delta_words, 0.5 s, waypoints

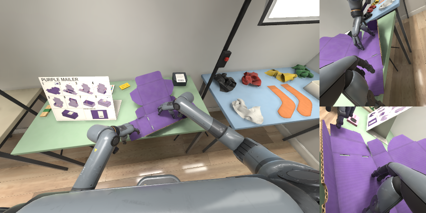R 50 642 424, 3 100 0, -92 2 39, 96, tips 16 -9 123, 29 102 125, 6 103 124, -18 103 121. L -172 619 251, 0 100 0, -67 0 -74, 52, tips 17 0 124, 28 -93 125, 6 -44 75, -13 -40 67. Base. Head -4 52. Camera 662, 0 79 62, 100 0 0

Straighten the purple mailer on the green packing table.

R right 2 up 9 near 1 tipnear 1 close 7t500507501i500497501m500497501r501496500 L right 1 up 21 tipleft 1t500500500i500500500m500500499r500500500 B500500500
